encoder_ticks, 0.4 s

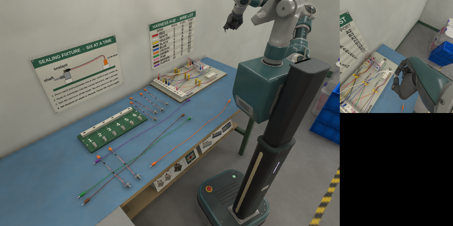R joints 125 49 -95 107 90 -98 126, 530 -157 1174, 21 43 -88, 46 -84 -30, 0, tips 17 37 106, 20 56 108, 6 45 62, -10 43 55, -22 42 50. Torso joints 651. Base. Camera -446 693 1608, 68 -34 -65, -45 -89 -1
3472,2610,965,3262,3074,938,3487,0,17,37,106,20,56,108,6,45,62,-10,43,55,-22,42,50,651,0,0,2048

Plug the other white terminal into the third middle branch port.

3439,2721,945,3323,3039,990,3518,0,20,50,98,21,43,100,7,45,61,-10,43,56,-22,43,50,651,0,0,2048
